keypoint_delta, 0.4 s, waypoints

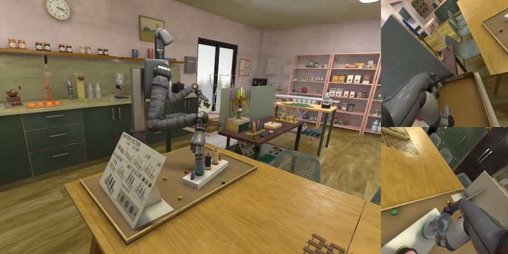R 66 448 1019, 0 100 1, -23 1 -97, 46, tips 14 16 124, 24 77 125, 7 77 125, -9 40 59, -21 39 53. L 137 343 1908, 0 100 0, -92 0 38, 28, tips 16 -17 107, 16 -77 108, 6 -44 74, -10 -41 66, -21 -39 59. Base. Camera 1361, 1 27 96, 100 -3 0

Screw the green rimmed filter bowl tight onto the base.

R501499500505500505492500494t501496500i500505500m500504500r500500501l500500501 L499500500505500498496500502t500500500i500501500m500500500r500500499l500500500 B500500500
